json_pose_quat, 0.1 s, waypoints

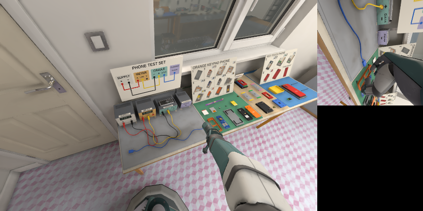R 112 650 54, 55 42 -72, -68 73 -10, 15, tips 17 26 106, 17 69 108, 7 44 74. Base. Head 113 52. Camera -90 242 696, -24 56 -79, 92 40 0
{"arm": {"position": [0.112, 0.650, 0.054], "rotation": [0.362, -0.355, 0.857, 0.094], "gripper": 0.015, "thumb": [0.017, 0.026, 0.106], "index": [0.017, 0.069, 0.108], "middle": [0.007, 0.044, 0.074]}, "base": [0.000, 0.000, 0.000], "head": [1.980, 0.909]}

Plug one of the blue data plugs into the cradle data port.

{"arm": {"position": [0.082, 0.661, 0.043], "rotation": [0.349, -0.338, 0.864, 0.132], "index": [0.016, 0.068, 0.107]}, "head": [1.975, 0.909]}
